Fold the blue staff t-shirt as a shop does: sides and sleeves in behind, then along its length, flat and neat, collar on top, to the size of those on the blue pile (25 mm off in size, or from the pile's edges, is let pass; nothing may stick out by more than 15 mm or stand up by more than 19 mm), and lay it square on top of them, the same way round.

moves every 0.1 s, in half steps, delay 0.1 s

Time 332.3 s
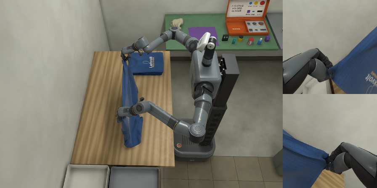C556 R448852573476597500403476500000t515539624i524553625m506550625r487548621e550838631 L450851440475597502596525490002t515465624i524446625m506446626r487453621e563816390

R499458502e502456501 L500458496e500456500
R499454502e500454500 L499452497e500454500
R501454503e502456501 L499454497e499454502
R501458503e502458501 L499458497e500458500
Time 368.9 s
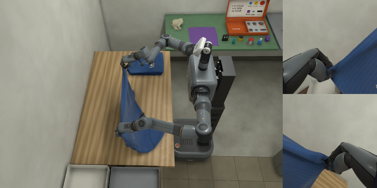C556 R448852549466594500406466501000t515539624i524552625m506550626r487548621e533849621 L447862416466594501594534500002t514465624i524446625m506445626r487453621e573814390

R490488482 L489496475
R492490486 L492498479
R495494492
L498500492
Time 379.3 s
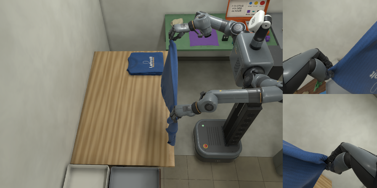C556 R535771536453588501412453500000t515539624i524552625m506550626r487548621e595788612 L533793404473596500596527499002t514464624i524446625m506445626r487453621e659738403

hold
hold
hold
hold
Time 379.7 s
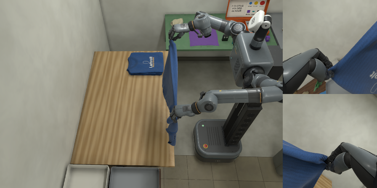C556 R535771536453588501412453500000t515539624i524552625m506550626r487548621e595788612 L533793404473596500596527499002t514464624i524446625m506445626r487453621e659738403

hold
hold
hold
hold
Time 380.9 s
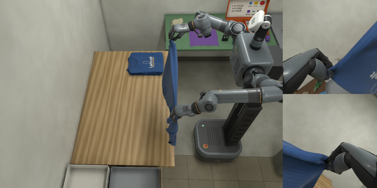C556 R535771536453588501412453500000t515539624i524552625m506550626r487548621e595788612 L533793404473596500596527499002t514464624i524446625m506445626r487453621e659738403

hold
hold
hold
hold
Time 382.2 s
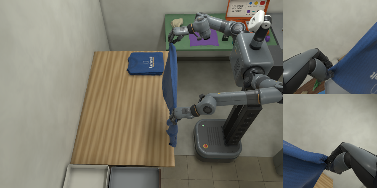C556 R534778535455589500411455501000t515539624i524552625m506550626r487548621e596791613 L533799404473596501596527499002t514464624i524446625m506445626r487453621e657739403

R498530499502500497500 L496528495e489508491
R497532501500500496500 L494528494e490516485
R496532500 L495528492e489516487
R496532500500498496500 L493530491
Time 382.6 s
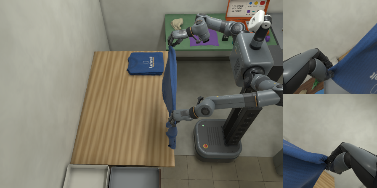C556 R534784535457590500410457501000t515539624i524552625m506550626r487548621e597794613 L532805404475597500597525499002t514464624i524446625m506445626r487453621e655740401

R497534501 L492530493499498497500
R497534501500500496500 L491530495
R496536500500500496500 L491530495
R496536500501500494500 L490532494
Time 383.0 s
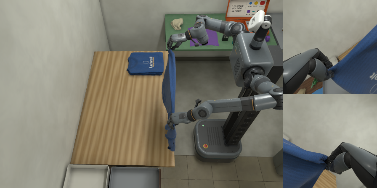C556 R534792535460591500409460500000t515539624i524552625m506550626r487548621e598797614 L531812403476597500597524500002t514464624i524446625m506445626r487453621e652743399

R496536500500500493500 L487532495
R495534501500500493500 L484534495
R493534503501500494500e505506503 L481534496
R492536502501500494500e505506503 L479532497
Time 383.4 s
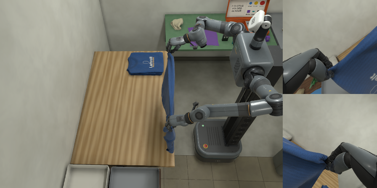C556 R533799535464593500407464500000t515539624i524552625m506550626r487548621e599801614 L528819403476597500597524500002t514464624i524446625m506445626r487453621e649750395

R492538502500500493500e505510503 L478534498
R492538502500500493500 L478534498
R491538504501500494500 L476534497499500502500
R486538503500500496500 L473536498
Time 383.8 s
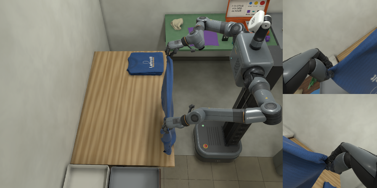C556 R531807535468595500405468500000t515539624i524552625m506550626r487548621e601803615 L523826403476597500597524500002t514464624i524446625m506445626r487453621e645762389

R484540504500500496500 L469538498500500504500
R481540505 L466538498
R476542504 L465538500500500504500
R474542505499500497500 L464538502499498506500
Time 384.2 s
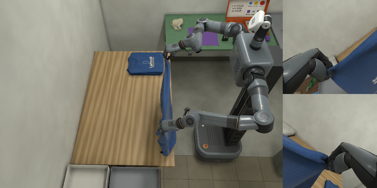C556 R528816535470595500405470500000t515539624i524552625m506550626r487548621e602806615 L516834404474597501597526499002t514464624i524446625m506445626r487453621e641777386

R473540507500500496500 L464538502499498506500
R473538510 L465534505500500504500
R475536511 L467534504500500504500
R478534513 L473532507500500504500
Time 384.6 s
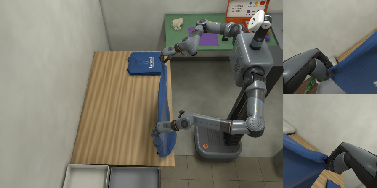C556 R522824537472596500404472501000t515539624i524552625m506550626r487548621e602809614 L509842405470596501596530499002t514464624i524446625m506445626r487453621e635790386

R481530516e508502507 L477532512500498504500
R483530520 L481530516
R485530526499500502500 L486530520499500502500
R487528530501500503500 L488528523499500502500
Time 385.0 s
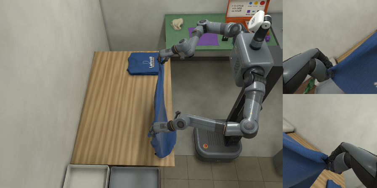C556 R518831540472596500404472500000t515539624i524552625m506550626r487548621e604810615 L504848409468595500595532500002t514464624i524446625m506445626r487453621e630800389

R488524532501500503500 L489526526
R488522535 L491522527501500503500
R489518533501500503500 L492520528500500504500
R490514532 L492516525
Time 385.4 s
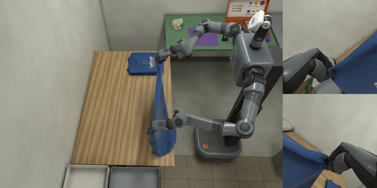C556 R516836546470595500405470500000t515539624i524552625m506550626r487548621e608812618 L502853415467594501594533499002t514464624i524446625m506445626r487453621e628806391

R491510530 L493512524
R492508528 L494508522
R494508526 L494508522
R494506529 L494508522
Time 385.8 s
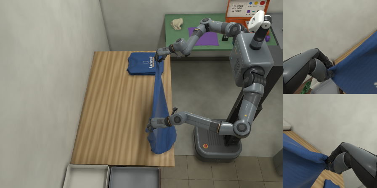C556 R514838552469595500405469500000t515539624i524552625m506550626r487548621e611812621 L500856421466594501594534499002t514464624i524446625m506445626r487453621e626812394

R495506527 L495508520
R495506527e511488513 L495506520
R496504526 L495504520
R496502526 L498504520
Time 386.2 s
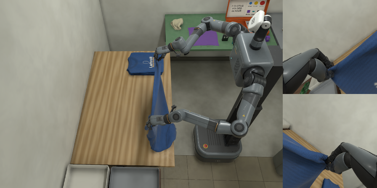C556 R513840557469595500405469500000t515539624i524552625m506550626r487548621e614810623 L499857426466594501594534499002t514464624i524446625m506445626r487453621e624815396

R497502524 L499506518
R498502522 L500504516
R498502522 L498502515
R498500520 L498502515
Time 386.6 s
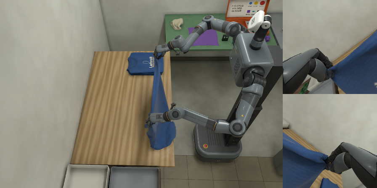C556 R513840562469595500405469500000t515539624i524552625m506550626r487548621e616809625 L499857430466594501594534499002t514464624i524446625m506445626r487453621e622817398

R499500518 L499502513
R499500513
R499500506
hold
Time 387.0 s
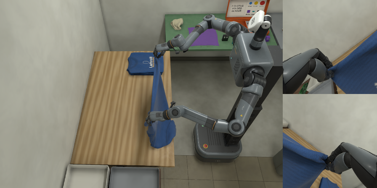C556 R513840565469595500405469501000t515539624i524552625m506550626r487548621e617808627 L498857433466594501594534499002t514464624i524446625m506445626r487453621e621818399

hold
L499502497
hold
hold
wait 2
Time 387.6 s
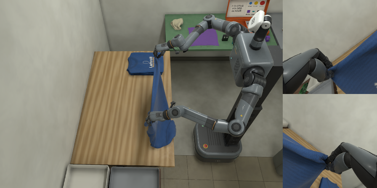C556 R512840565469595500405469501000t515539624i524552625m506550626r487548621e617808627 L498857433466594501594534499002t514464624i524446625m506445626r487453621e621818399

hold
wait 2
R491510507 L491510499
R482522510 L482520503
R474530512501500503500 L474528508499498502500
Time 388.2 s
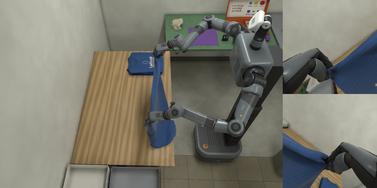C556 R512841565469595500405469500000t515539624i524552625m506550626r487548621e617809627 L497859434466594501594534499002t514464624i524446625m506445626r487453621e621818399

R468536514 L470532508
R466540514 L467534508499500502500
R464542513501500503500 L465534507
R460544516 L465536507500500504500
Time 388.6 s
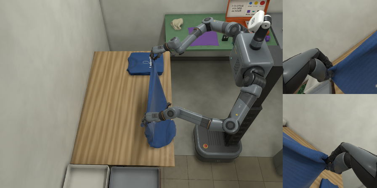C556 R505849567468595500405468500000t515539624i524552625m506550626r487548621e616812624 L491865436465594500594535500002t514464624i524446625m506445626r487453621e616823405

R460548516 L465536507
R457548517500500504500 L465536507
R456548515e485520475 L465534507500498504500
R456550515501500505500e482520471 L465534507
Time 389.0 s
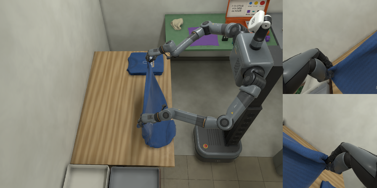C556 R496859570466594500406466500000t515539624i524552625m506550626r487548621e613817619 L483872438463593501593537500002t514464624i524446625m506445626r487453621e610827412

R457548514500500507500e482522468 L466534506500500504500
R461548511500500507500 L470530503
R461542511500500507500 L473528502498498503500
R463538511 L474522501498498503500
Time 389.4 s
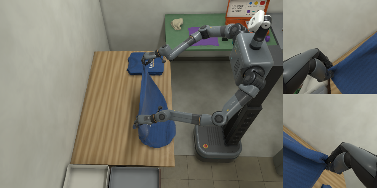C556 R487869572462592500408462500000t515539624i524552625m506550626r487548621e609822612 L476879440460592501592540499002t514464624i524446625m506445626r487453621e605830421

R466536510501500505500 L477522500501500503500
R470532508 L479516499501500503500
R477528507500502504500 L487516499
R485516505 L492508498499498502500
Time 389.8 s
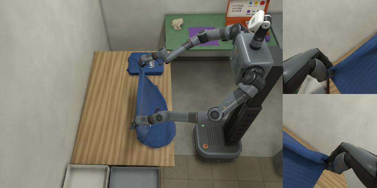C556 R480876573459591500409459500000t515539624i524552625m506550626r487548621e605826604 L471883441458591501591542500002t514464624i524446625m506445626r487453621e600831429

hold
hold
hold
hold
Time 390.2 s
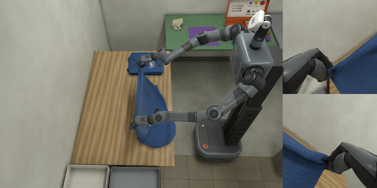C556 R479878574458591500409458501000t515539624i524552625m506550626r487548621e605828602 L471884441458591500591542500002t514464624i524446625m506445626r487453621e599831432

R501500503
hold
R502500504 L504502498
R505500503 L507502497 B502500500
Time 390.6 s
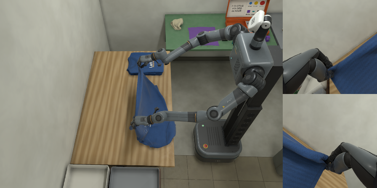C556 R479878574458591500409458501000t515539624i524552625m506550626r487548621e605828602 L471884441458591500591542500002t514464624i524446625m506445626r487453621e599831432

R508500502 L509502496 B504500500
R510502503 L509502496 B505500500
R510504503 L510502494 B505500500
R512502503 L512502496 B506500500
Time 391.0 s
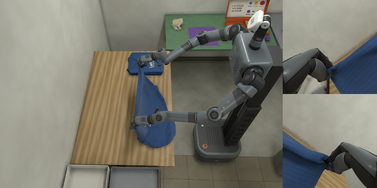C556 R479878573457591500409458501000t515539624i524552625m506550626r487548621e605828603 L471884441458591500591542500002t514464624i524446625m506445626r487453621e600832431

R517500503 L517502494 B508500500
R520500502 L519500495 B509500500
R519502504 L521502496 B510500500
R519502504 L521502496 B510500500
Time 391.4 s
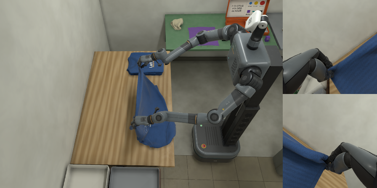C556 R479877573457590500410457501000t515539624i524552625m506550626r487548621e604829605 L471884441458591500591542500002t514464624i524446625m506445626r487453621e600834428

R522502502 L524502496 B511500500
R527500502 L526502495 B513500500
R528500503 L529502494 B514500500
R527502502 L528502496 B514500500
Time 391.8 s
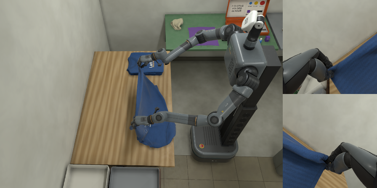C556 R479877574457590500410457501000t515539624i524552625m506550626r487548621e603830609 L471883441458591500591542500002t514464624i524446625m506445626r487453621e600836424

R528502503e520496521 L528504496 B514500500
R531500502 L531502495 B515500500
R534502502 L534502494e527502474 B516500500
R533502503 L534502494e529502475 B516500500
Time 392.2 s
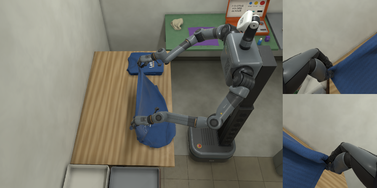C556 R479877574458591500409458501000t515539624i524552625m506550626r487548621e601830613 L471883441458591500591542500002t514464624i524446625m506445626r487453621e599838421

R531502502 L534502494 B517500500
R532500501 L534502494 B517500500
R534502502 L534502494 B517500500
R536502503 L535502495 B517500500
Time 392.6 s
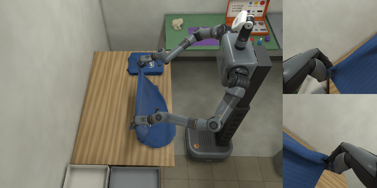C556 R479877573457591500409457501000t515539624i524552625m506550626r487548621e599831616 L471884441458591500591542500002t514464624i524446625m506445626r487453621e598838417

R536502503 L535502495 B517500500
R534502502 L535502495 B517500500
R534500502 L534502494 B517500500
R534500502 L534502494 B517500500
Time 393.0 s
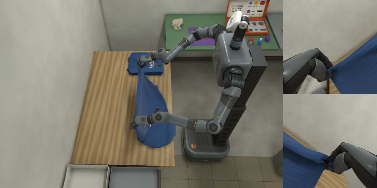C556 R479878574458591500409458501000t515539624i524552625m506550626r487548621e598831620 L471883441458591500591542500002t514464624i524446625m506445626r487453621e598840414

R532502501e521494515 L534502494 B516500500
R531502502 L534502494 B516500500
R531502502 L533502496 B515500500
R529502501 L531502495 B515500500
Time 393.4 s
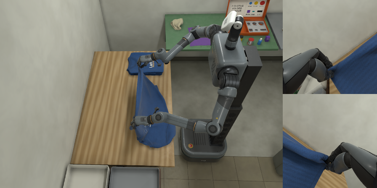C556 R479877574457591500409457501000t515539624i524552625m506550626r487548621e595831623 L471883441458591500591542500002t514464624i524446625m506445626r487453621e597840412

R529502501 L529502494 B514500500
R527500502 L526502495 B514500500
R527500502 L526502495 B513500500
R524502503 L524502496 B512500500
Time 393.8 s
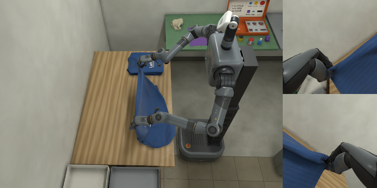C556 R478877574458591500409458501000t515539624i524552625m506550626r487548621e594831625 L471884441458591500591542500002t514464624i524446625m506445626r487453621e597841410

R521502503503500499500 L524502496 B511500500
R521502503 L521500496 B510500500
R520502502 L519502495 B509500500
R516500500 L516502496e512494491 B508500500
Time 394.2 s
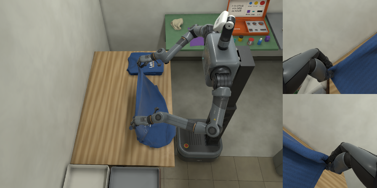C556 R478878574458591500409458500000t515539624i524552625m506550626r487548621e593830626 L470884441458591500591542500002t514464624i524446625m506445626r487453621e596841410

R513500501 L515502495e511494493 B507500500
R512502503 L512502496 B506500500
R510502503 L509502496 B505500500
R508502502 L509502496 B503500500
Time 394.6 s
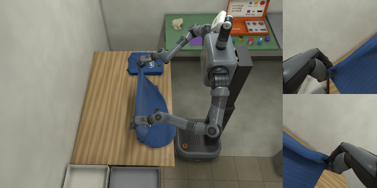C556 R478878574458591500409458500000t515539624i524552625m506550626r487548621e592830627 L470884441458591500591542500002t514464624i524446625m506445626r487453621e596840409

R505500503 B502500500
hold
hold
R500500500500500500500 L500500500500500500500
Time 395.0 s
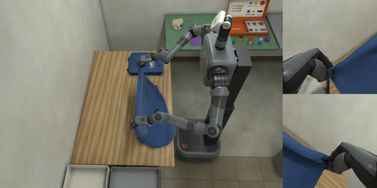C556 R479877574458591500409458500000t515539624i524552625m506550626r487548621e592830627 L471884441458591500591542500002t514464624i524446625m506445626r487453621e596840409

hold
hold
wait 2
R499500502e498504503 L500500496e499504495
Re496508507 Le497508489
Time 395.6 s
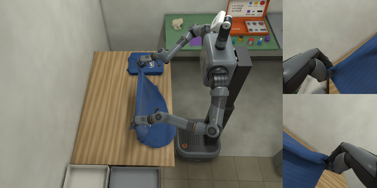C556 R479877573458591500409458500000t515539624i524552625m506550626r487548621e592830627 L471883441458591501591542500002t514464624i524446625m506445626r487453621e596840409

Re498508508 L499500497e497510489
R501498503e498508508 Le497510489
Re497510510 Le497512486
Re495514509 Le497514486
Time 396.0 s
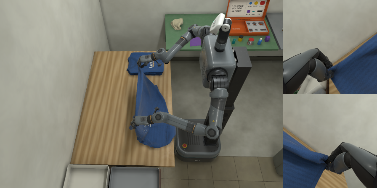C556 R479877573458591500409458500000t515539624i524552625m506550626r487548621e591832629 L471884441458591501591542500002t514464624i524446625m506445626r487453621e595842407

Re495516509 Le495514485
Re494516510 Le496516484
Re493516512 Le494518483
R499498502e493518512 Le494518483
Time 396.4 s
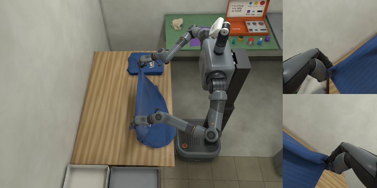C556 R479877573458591500409458500000t515539624i524552625m506550626r487548621e590835631 L471883441457590501590543500002t514464624i524446625m506445626r487453621e594845403

Re493518512 L502500497e494518483
Re494518510 Le494518483
Re494518510 Le493518484
Re494518510 L499498497e492518486
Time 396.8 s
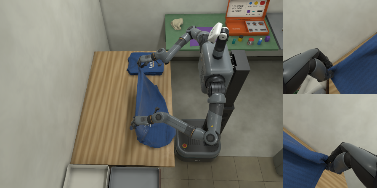C556 R479877573457591500409457500000t515539624i524552625m506550626r487548621e589840633 L471883441457590501590543500002t514464624i524446625m506445626r487453621e593849400

R502500501e494518510 Le492518486
Re492518509 L499500497e492518486
Re493518508 Le492518486
Re493518508 Le493518489
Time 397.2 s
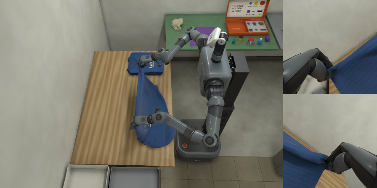C556 R479877573457591500409457500000t515539624i524552625m506550626r487548621e588844635 L471883441457590501590543500002t514464624i524446625m506445626r487453621e592853397

Re493518508 Le493518489
R499500502e493518508 L501500498e493518489
Re493518508 Le493518489
Re494518506 Le492518490
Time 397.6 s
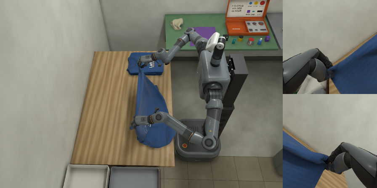C556 R479877573458591500409458501000t515539624i524552625m506550626r487548621e586848637 L471883441457590501590543500002t514464624i524446625m506445626r487453621e590858394

Re494518506 L499502497e492516490
R501500503e495516504 Le493514491
Re495512504 Le494514494
Re496510502 L499498497498500499500e496510495
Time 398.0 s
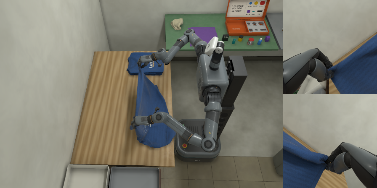C556 R479877573457590500410457501000t515539624i524552625m506550626r487548621e585852638 L471884441457590501590543500002t514464624i524446625m506445626r487453621e589861392

Re496508502 L499500497e498508496
R499500502e497506501 Le498508496
R499502502e497506501
Re501502503 L500502496
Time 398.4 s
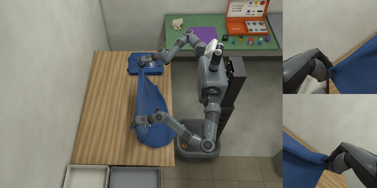C556 R479877573457590500410457501000t515539624i524552625m506550626r487548621e584854639 L471883441457590500590543500002t514464624i524446625m506445626r487453621e588863391

hold
hold
hold
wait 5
Le500512504
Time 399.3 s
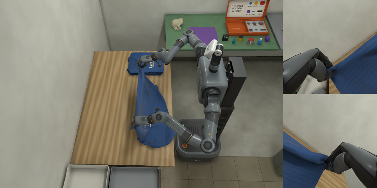C556 R479877573457590500410457501000t515539624i524552625m506550626r487548621e584854639 L471884441457591500591543500002t514464624i524446625m506445626r487453621e588864391

L499500497e501542517
Le501566529
Le501576538
L499502497500500500500e499576544
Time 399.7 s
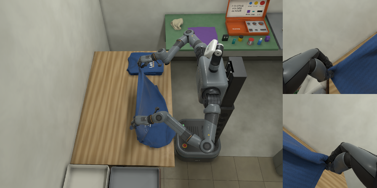C556 R479877573457590500410457501000t515539624i524552625m506550626r487548621e584854639 L471883441458591500591542500002t514464624i524446625m506445626r487453621e588871394

Le496572549
Le495568555
Le493564559
Le491558562
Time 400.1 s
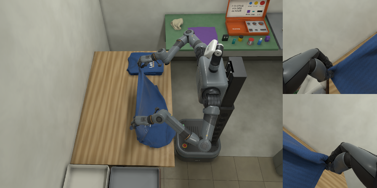C556 R479877573457590500410457501000t515539624i524552625m506550626r487548621e584854639 L471884441458591501591542500002t514464624i524446625m506445626r487453621e587887405

Le489554568
L498498499e487550572
R493506503 L494502499e488540563
R481518508 L483512497499500502500e489520538
